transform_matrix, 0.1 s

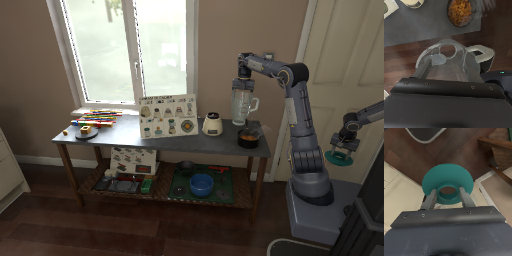R 342 -34 149, 23 -12 -97, 46 89 0, 55. L 414 498 367, 0 0 -100, -9 -100 0, 80. Base. Camera -749 467 811, 85 23 -48, 26 -96 0
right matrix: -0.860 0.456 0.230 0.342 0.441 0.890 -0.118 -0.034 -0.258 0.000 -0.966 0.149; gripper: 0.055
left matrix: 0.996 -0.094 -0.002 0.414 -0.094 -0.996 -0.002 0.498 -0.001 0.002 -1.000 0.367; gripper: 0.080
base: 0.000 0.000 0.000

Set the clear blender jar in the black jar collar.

right matrix: -0.860 0.456 0.230 0.342 0.440 0.890 -0.118 -0.034 -0.259 0.000 -0.966 0.149; gripper: 0.045
left matrix: 0.996 -0.093 -0.001 0.414 -0.093 -0.996 -0.004 0.498 -0.001 0.004 -1.000 0.368; gripper: 0.084
base: 0.004 -0.002 0.002
